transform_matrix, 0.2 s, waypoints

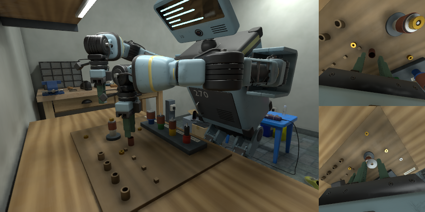R 606 -137 172, 1 -2 -100, -46 -89 1, 29. L 556 0 66, 0 0 -100, -71 -70 0, 36. Base. Camera 780 526 308, -55 -80 -25, -82 57 -3
right matrix: 0.886 -0.463 0.010 0.606 -0.463 -0.886 -0.021 -0.137 0.019 0.014 -1.000 0.172; gripper: 0.029
left matrix: 0.705 -0.710 -0.001 0.556 -0.710 -0.705 0.003 0.000 -0.003 -0.001 -1.000 0.066; gripper: 0.036
base: 0.000 0.000 0.000

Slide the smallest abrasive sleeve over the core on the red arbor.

right gripper: 0.024
left matrix: 0.705 -0.710 0.000 0.556 -0.710 -0.705 0.002 0.001 -0.002 -0.002 -1.000 0.046
